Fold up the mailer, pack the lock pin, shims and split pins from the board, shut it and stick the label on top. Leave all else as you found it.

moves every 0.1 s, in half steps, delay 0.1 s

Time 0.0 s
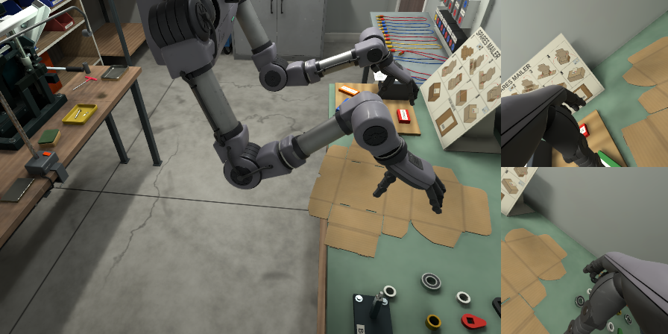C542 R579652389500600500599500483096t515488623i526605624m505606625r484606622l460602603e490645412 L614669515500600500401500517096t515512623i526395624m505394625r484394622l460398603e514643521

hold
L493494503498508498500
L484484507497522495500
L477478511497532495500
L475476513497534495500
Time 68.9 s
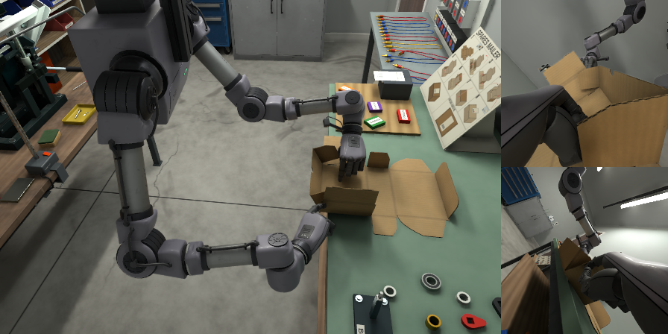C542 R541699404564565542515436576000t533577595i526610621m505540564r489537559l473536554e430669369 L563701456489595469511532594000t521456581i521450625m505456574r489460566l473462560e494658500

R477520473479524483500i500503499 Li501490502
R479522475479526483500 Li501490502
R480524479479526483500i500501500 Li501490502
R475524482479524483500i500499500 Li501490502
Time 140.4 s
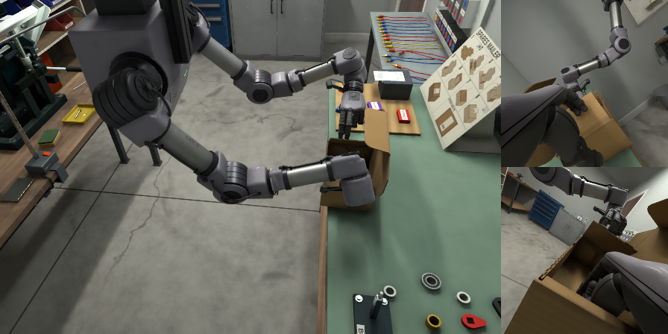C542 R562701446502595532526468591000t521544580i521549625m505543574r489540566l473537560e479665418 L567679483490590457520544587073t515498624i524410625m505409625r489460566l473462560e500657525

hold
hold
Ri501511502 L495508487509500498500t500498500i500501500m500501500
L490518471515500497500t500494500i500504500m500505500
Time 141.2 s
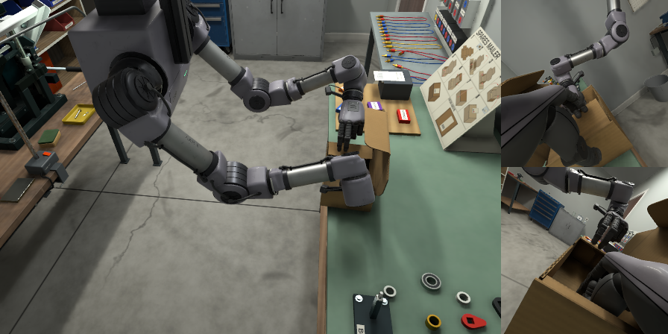C542 R562701446502595532526468591000t521544580i521550625m505543574r489540566l473537560e479665418 L565685476492595469521532592063t515492624i524412625m505415625r489460566l473462560e498659514

L495528493537500491500t500496500i500505500m500505500
L496526499535502491500t500496500i500505500m500501500
Ri501510502 L496520501521500490500t500496500i500505500m500499500
Ri501510502 L494516501507500487500t500496500i500505500
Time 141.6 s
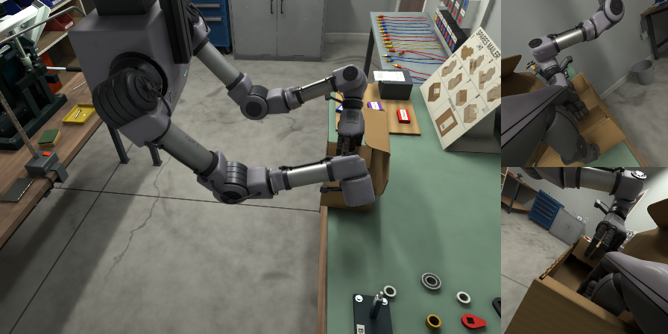C542 R562701446502595532526468591000t521544580i521550625m505543574r489540566l473537560e479665418 L565691475499600493523507597051t515486624i523420625m505420625r489460566l473462560e495659502

L495510503501500486500t500496500i500500499
L497506505499500485500t500496500i500499500
Ri501510502 L497506505499500485500t500494500i500504500m500504500r500500499l500500499
L496506507499500485500r500500498l500500498
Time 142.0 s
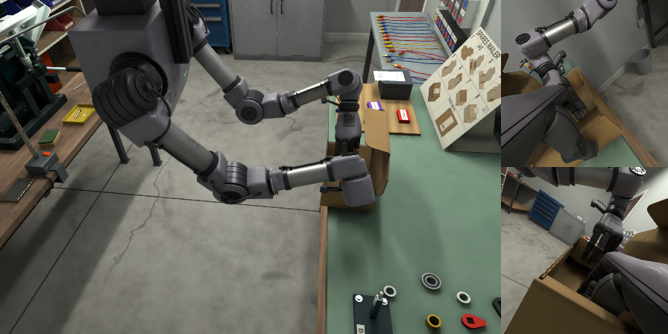C542 R562701446502595532526468591000t521544580i521550625m505543574r489540566l473537560e479665418 L565693475509599494523504597047t516482624i523421625m505419625r489460566l473462560e491662501

Ri501510502 L496506507499500487500t500496499i499507499m500504499r500500497l500500498
L496506507497500487500t500495499i499507499m500503499l500500498
L498504510497500487500r500499498
L498502510499500487500
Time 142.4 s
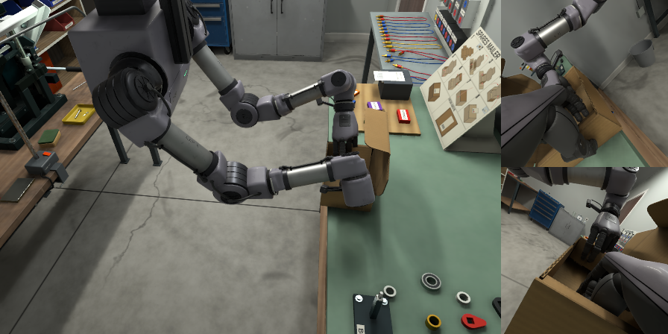C542 R562701446502595532526468591000t521544580i521550625m505543574r489540566l473537560e479665418 L564693476517598493523503597040t515479624i523424625m505424624r489460564l473462558e488664501

Ri501509502 L500502510500500492500t501496500m500501500
L500502510i500506500m500502500
L501500513
L501500513t500497500
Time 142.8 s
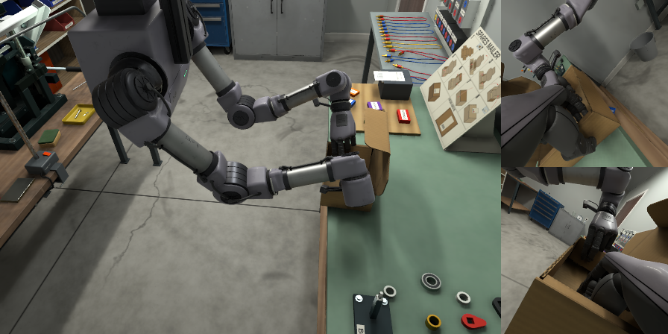C542 R562701446502595532526468591000t521544580i521550625m505543574r489540566l473537560e479665418 L565694477523597492523503597035t516475624i523425625m505426624r489459563l473462557e486666502

L501500513502500498500t500497499i499506499m500502500
L501500513t500497499i499507499m500502500
L501500513m500502500
Ri501507501 Lt500499500m500502500
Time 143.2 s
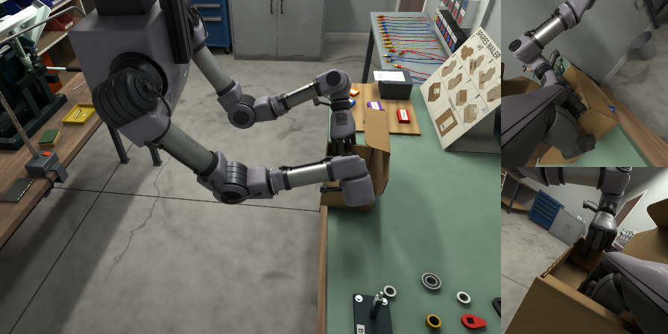C542 R563701446502595532526468591000t521544580i521552626m505543574r489540566l473537560e479665418 L565694479523597492523502597029t516472623i523427625m505428624r489459563l473462557e486666504

Ri500506501 L500500508t500499500
Ri500505501 Li500506499
L499500506t500499500
Lm500502500
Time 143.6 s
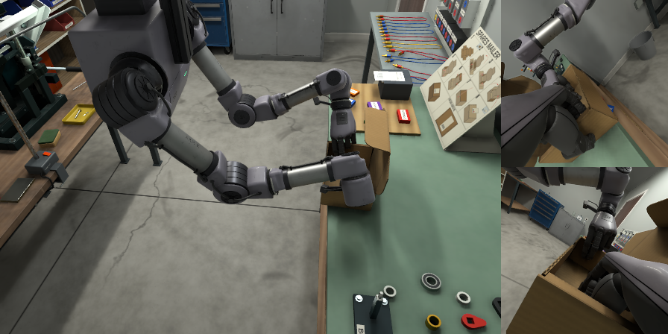C542 R563701446502595532526468591000t521545580i521552626m505543574r489540566l473537560e479665418 L565694479523597493523502597027t516471623i523428625m505429624r489459563l473462557e486666504

R498502502500500500500i500504501 L498500502t500499500
Ri500504500
Ri500503500 Lt500499500i500505499
Ri500503500 Lt500498500i500506500m500502500
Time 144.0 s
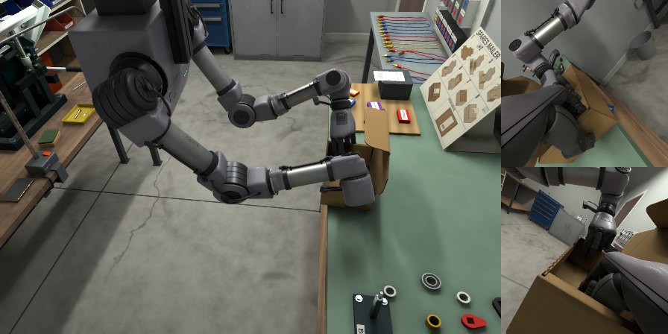C542 R563701446502594533526468591000t521545580i521552626m505543574r489540566l473537560e479665418 L565694479523597493523502597025t516470623i523429625m505430624r489459563l473462557e486666504

Ri500502500 Lt500496499i499506499l500499499
R498506500t501499501 Lt500495499i499507499m500503499r500500499
R494514501498500502500i500501500 L501500504t500493499i499507499m500504499
R494520501 L503500505t500492498i499507498r500500499l500500499
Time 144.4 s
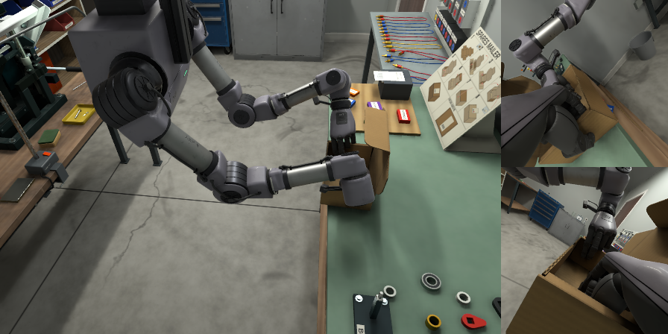C542 R563701446502594533526468591000t521544580i521551626m505543574r489540566l473537560e479665418 L565694480523597493523502597022t516469623i522432625m505432624r489459562l473462556e486666504

Ri500501500 Lt500491498i499508498m500504499r500500499
R492520498 Lt500491498i499509498m500505499l500500499
Rt499500500i500501500 Lt500491497r500500499
Lt500489497i499510498m500506499l500500499
Lt501487496i499511497m500507498r500499499
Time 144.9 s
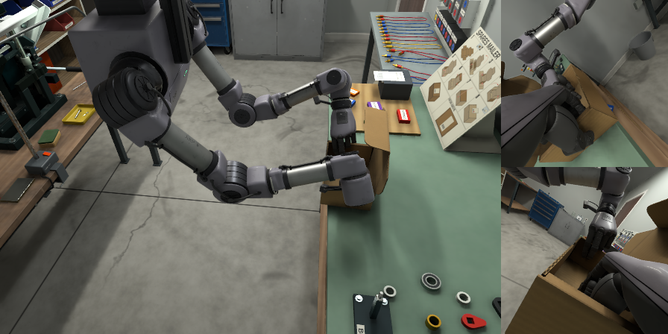C542 R563701447502594533526468591000t521544581i521551626m505543574r489540566l473537560e479665418 L566694480523597493524502597017t516466623i522433625m505434624r489459561l473462555e486666504

Lt501486496i499512497r500499499
Lt501484495i499512497m500508498l500499499
Lt501483494i499513496m500508497r500500499
hold
Ri500500499 L500502502t501481493i499514496m500509497r500500499l500500499
Lt501480492r500500499
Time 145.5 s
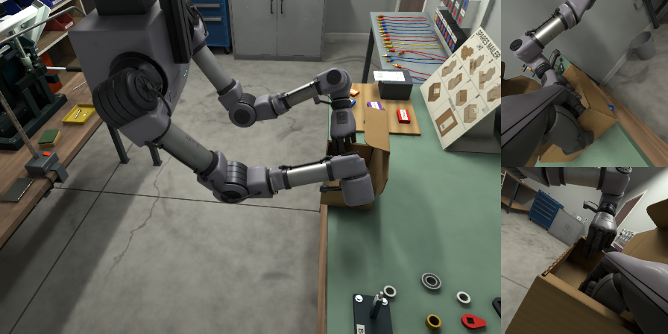C542 R563701447502594533526468591000t521544581i521551626m505543574r489540566l473537560e479665418 L566693480523597493524502597016t516466623i522434625m505435625r488458559l472461553e486666504

Lt502479491i499515495m500510496
L499502504
Lt502478491i499516495m500511496r500499499l500499499
L501502504t502477490m500512495
Ri500499499 Lt502476490i499517495r500499499
Ri500499499 Lt502475489i499518494m500513495r500500499
Ri500499499
Ri500499499
Ri500499499 L499502504498500502500
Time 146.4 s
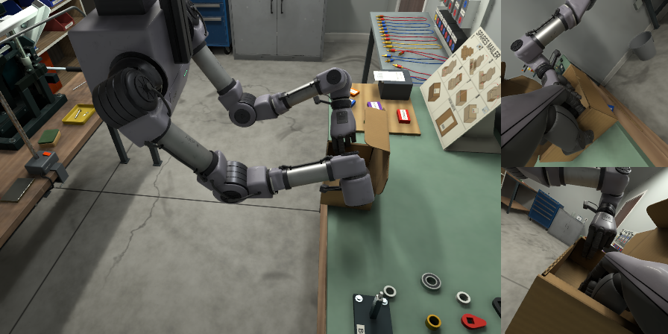C542 R563701447502594533526468591000t521544581i521551626m505543574r489540566l473537560e479665418 L566693480523597492524502597015t516465623i522434626m505435625r488457557l472460552e487666505

L501500506491500502500
L501500506487502503500
L501498506483504503500
Ri500498499 L501498506483504504500
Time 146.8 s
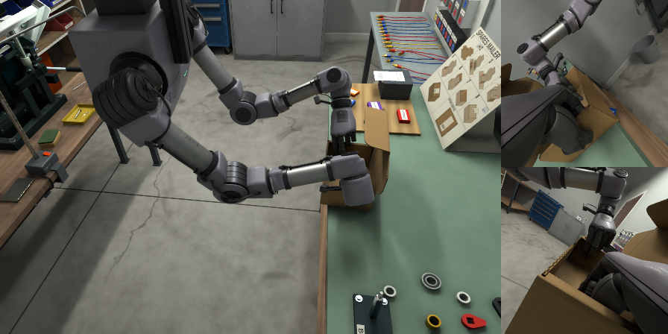C542 R563701447502594533526468591000t521544581i521551626m505543574r489540566l473537560e479665418 L566693481521596484525511596014t516464623i522434626m505435625r488457557l472460552e487666510

L499496506483504504500
L499494504481506504500
Ri500499499 L500494502481506504500t503476490i498519494m500515494r500499499l500500499
Ri500499499 L500494502481504504500
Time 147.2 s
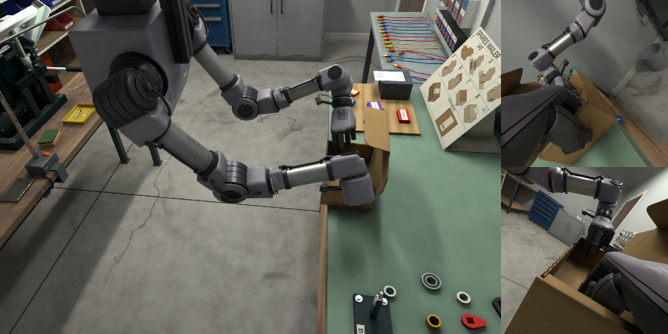C542 R563701447502594533526468591000t521544581i521550625m505543574r489540566l473537560e479665418 L566694481518595473528522594008t516461622i522439625m505439624r488457557l472460552e488666515

L498492500481504504500t503476489
L498494502481504504500t503475488i499514495m500511495
L500492502481504504500
Ri500501500 L500494502485504503500
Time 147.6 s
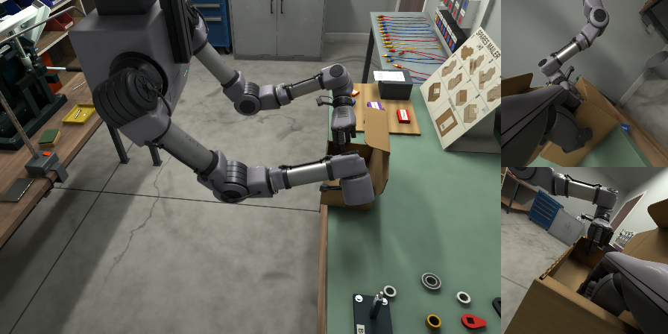C542 R563701447502594533526468591000t521544581i521549625m505543574r489540566l473537560e479665418 L566693481513590459530536589004t515461622i521442625m505441624r488457556l472460551e490665522

hold
hold
hold
L498498500502500511500t503476489i499514494
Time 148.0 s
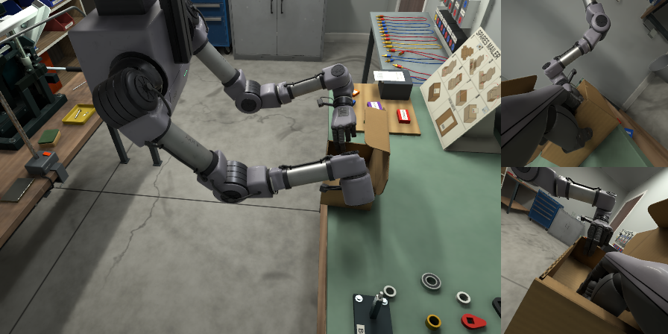C542 R563701447502594533526468591000t521544581i521549625m505543574r489540566l473537560e479665418 L566693481513589457530538587004t515461622i521442625m505441625r488457556l472460551e491664523

L500502498504500519500t503478490i499513494m500510494
R493522496i500501500 L502504498506500522500t503479491i499512495m500510495
L502506498504500519500m500509495
L500512498504500517500t502480492
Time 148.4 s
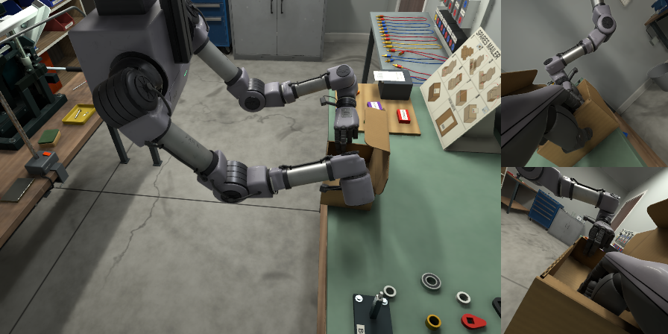C542 R563701447502594533526468591000t521544581i521549625m505543574r489540566l473537560e479665418 L566693481502591460526538589004t515461622i521442625m505441624r488457556l472460551e494662521

L500516498504500517500
Ri500502500 L498522498505500515500
Ri500502500 L498528498505498515500
L497534497507498516500
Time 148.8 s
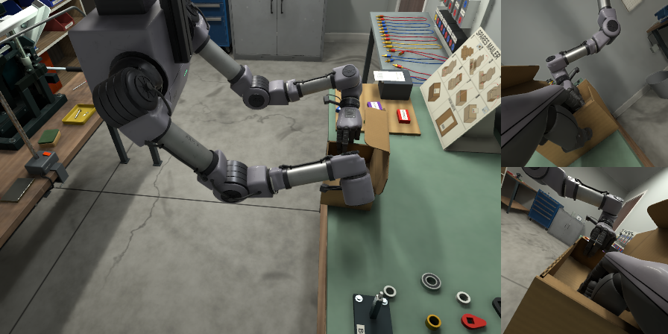C542 R563701447503594533526468591000t521544581i521549625m505543574r489540566l473537560e479665418 L566693482496592461524539589005t515460623i521441625m505440624r488456556l472460551e497659520

Ri500503500 L497540497509498516500
L495540497507498516500
hold
hold
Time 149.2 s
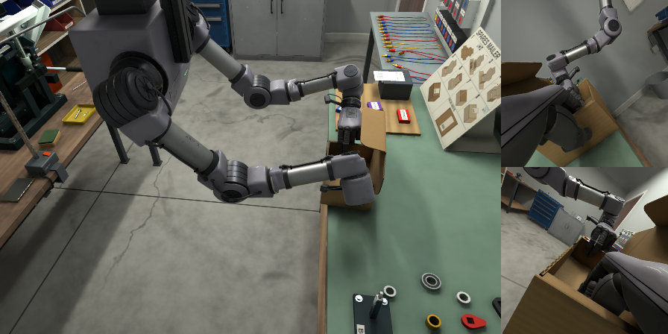C542 R563701447503594533526468591000t521544581i521549625m505543574r489540566l473537560e479665418 L567693481495592462523538589005t514460623i522441625m505440625r488456556l472460551e498659520

L495540497513500515500t504478490i499514495m500511495
Ri500503500 L495538497517502514500t504476488i499515494m500512494
Ri500504501 L495538495521502515500t504476488m500513493
L495538495521500515500t504476488
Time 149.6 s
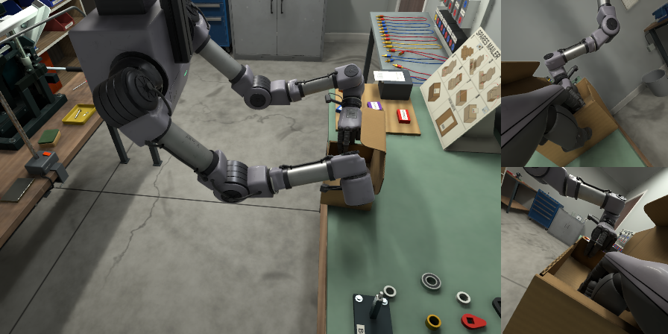C542 R563701447503594533526468591000t521544581i521549625m505543574r489540566l473537560e479665418 L567693482495594466525534591004t515459622i522441625m505440625r488456555l472460551e499658519

L493538494521498515500i499516493
L493540494521498517500
hold
L493540496
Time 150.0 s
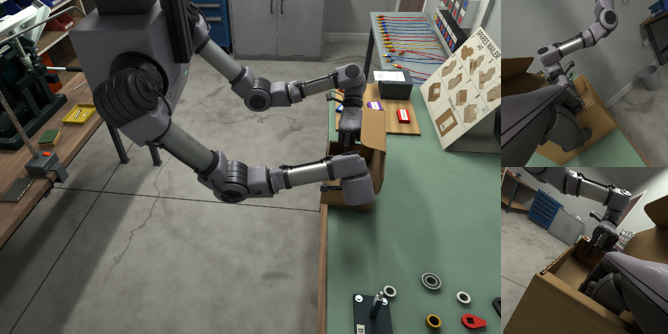C542 R563701447503594533526468591000t521544581i521550625m505543574r489540566l473537560e479665418 L568693481496597475525525593004t515460622i521441625m505440625r488457554l472460551e499658515

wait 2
Lt502487495i499508497m500506497r500500501
Lt500499500i500500501m500501500r500500501
Lt500501500i500499500m500499500r500500501
Lr500500501
Lt500500499i500499499m500499499
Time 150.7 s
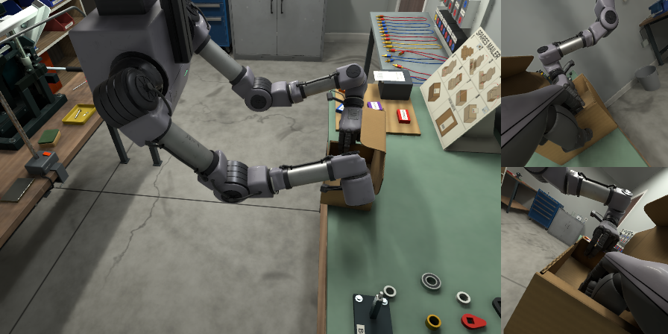C542 R563701447503594533526468591000t521544581i521550625m505543574r489540566l473537560e479665418 L568693481495597476525525594007t515462623i522440626m505440625r488457553l472460551e499658514

Li500498500m500498500
Lt500504500i500495500m500495500
Lt500511501i501492500m500492501r500501504l500501504
Lt500516501i501490500m500489500r500502510
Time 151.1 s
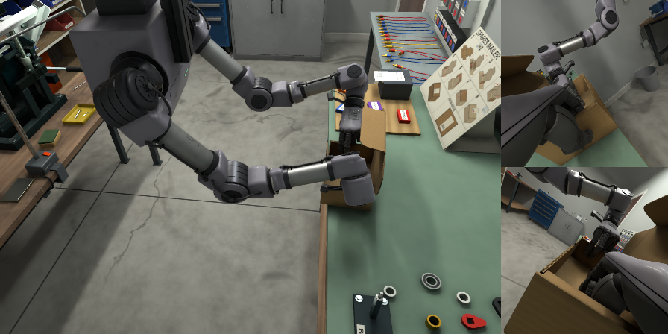C542 R563701447503594533526468591000t521544581i521550625m505543574r489540566l473537560e479665418 L568693481495597476525525594012t515464623i522438625m505437625r488457553l472460551e500657514

Lt500513501i501491500m500490500l500501505
Lm500495500r500500514l500501504
Ll500501504
Lr500499511
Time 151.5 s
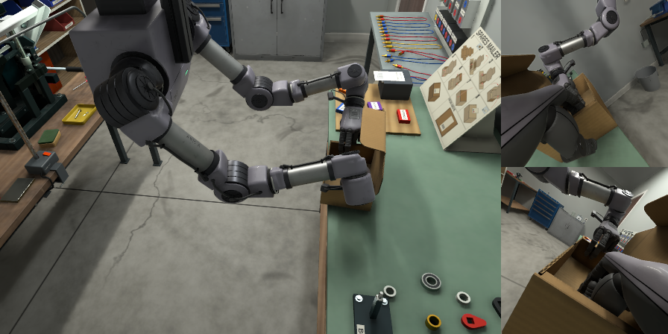C542 R563701447503594533526468591000t521544581i521549625m505543574r489540566l473537560e479665418 L568693482495597476524525594038t515479624i523427625m505425625r489461560l473461557e500657515

Ri500505501 Lr500499511
L481536492r500498511
L481528492508502512500r500497510
Ri500506501 L480520490r500496510
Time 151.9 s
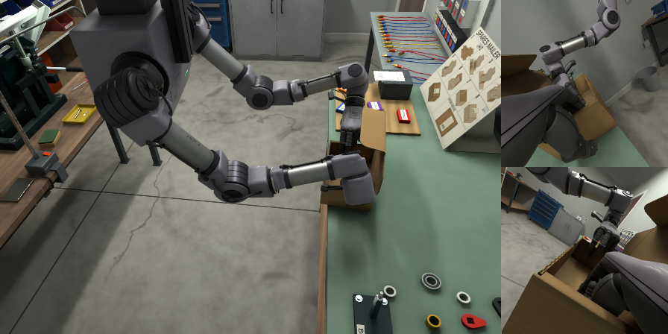C542 R563701447502594533526468591000t521544581i521549625m505543574r489540566l473537560e479665418 L569693482494597475523525594040t515480624i523426625m505425625r489463565l473462559e500657515

L480512488r500495509
Ri500506501 L486492491503502505500
L493466494498502500500
Ri500503500 L498444498497502497500r500500502
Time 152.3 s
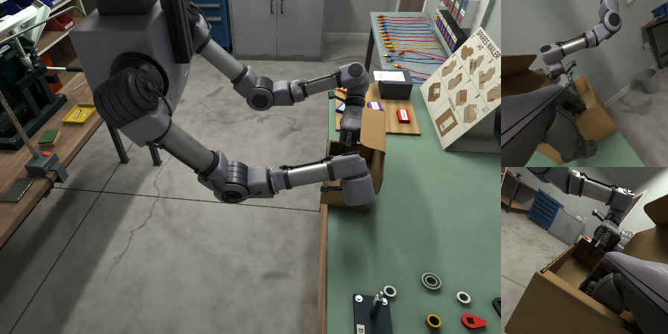C542 R563701446503594533526468591000t521544581i521551626m505543574r489540566l473537560e479665418 L567692481492597476523525594040t515481624i523426625m505425625r489459573l473462559e500657514

L500432500498500498500r500501495
L494446499r500501493
Ri500502500 L494474499r500501494
Rt500500499i500502500 Lr500501496
